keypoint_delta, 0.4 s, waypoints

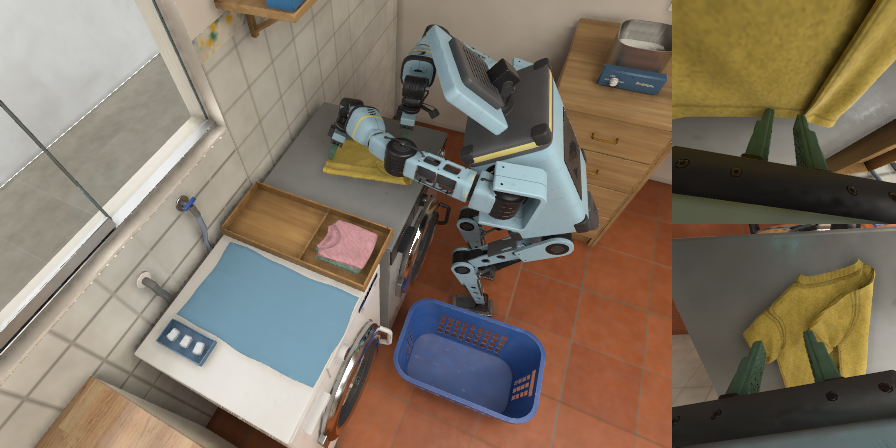R 159 1056 1123, -7 100 3, -28 1 -96, 44. L -127 1148 1137, -44 87 -22, -15 -31 -94, 24. Base. Camera 2023, -8 82 57, 100 10 0

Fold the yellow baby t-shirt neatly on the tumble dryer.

R485490597500501500500501500 L494424444537530529553517551 B500500500
